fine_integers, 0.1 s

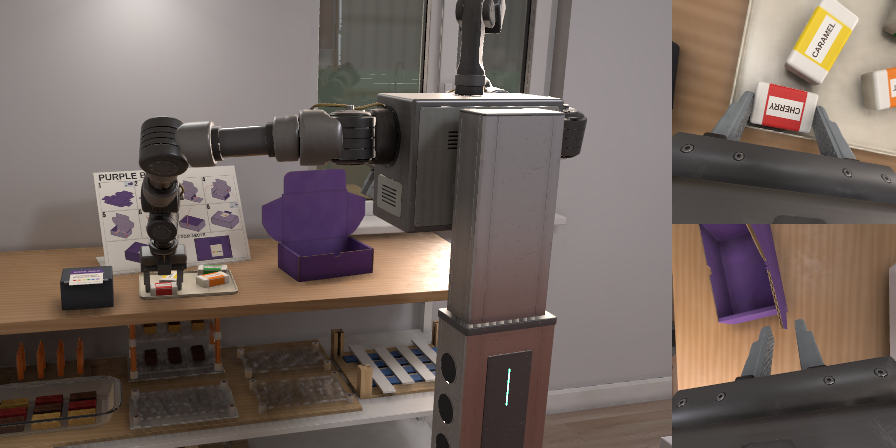R 689 -56 206, -5 51 -86, 100 9 -1, 26. L 507 585 27, 42 -4 -91, -9 -100 0, 68. Base. Camera -1327 832 647, 90 -35 -24, -36 -93 3
68921,-5572,20594,-18256,-19837,-4941,2624,50702,58550,2654,30427,-1290,6772,6761,0,0,0

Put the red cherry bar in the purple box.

68909,-5578,20611,-18257,-19843,-4945,2624,50694,58288,4322,30431,-1288,6768,6670,0,0,0
